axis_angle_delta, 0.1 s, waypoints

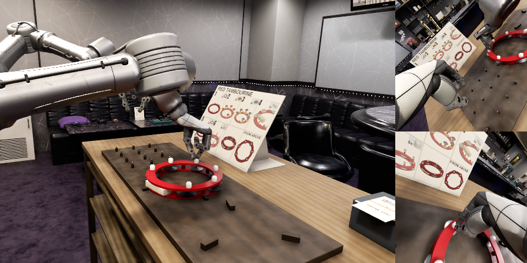R 695 13 76, 2 1 -100, 94 -35 2, 0, tips 17 40 134, 19 52 133, 7 47 74, -10 45 65. L 558 275 195, 0 0 -100, -94 34 0, 27, tips 15 -29 134, 25 -72 135, 6 -72 135, -11 -44 71. Camera 283 -794 376, 44 87 -24, 89 -45 3

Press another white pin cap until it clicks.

right position: -0.2 0.0 -1.4; rotation: -0.42 0.89 0.17 1.2; thumb: 0.1 0.3 -0.1; index: -0.1 0.3 0.2; middle: 0.0 0.0 -0.1
left position: 0.2 0.0 -0.1; rotation: -0.13 0.99 0.02 0.1; gripper: 2.7; thumb: 0.0 0.0 0.0; middle: 0.0 0.1 0.0; ring: 0.0 0.0 -0.1
